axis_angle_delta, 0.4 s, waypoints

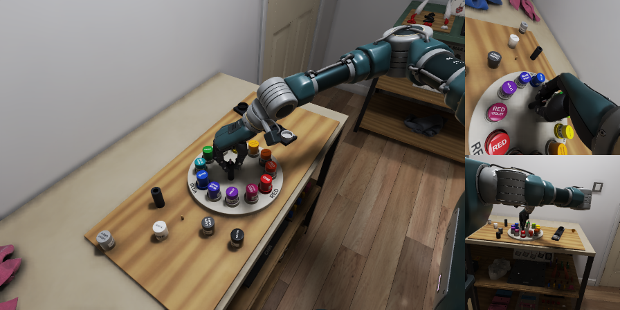R 529 -107 79, 1 0 -100, 81 59 1, 9, tips 15 32 125, 24 55 126, 6 56 126, -10 43 56, -22 42 51. Base. Camera 233 289 609, 42 -57 -71, -82 -58 -1

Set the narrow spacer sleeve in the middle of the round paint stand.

position: 0.0 -0.1 0.0; rotation: -0.47 0.67 -0.57 0.2; gripper: 1.7; thumb: 0.0 -0.5 0.0; index: -0.1 0.6 0.0; middle: 0.0 0.6 0.0; ring: 0.0 0.0 0.0; little: 0.1 -0.1 0.1
base: -0.1 -0.1 0.0
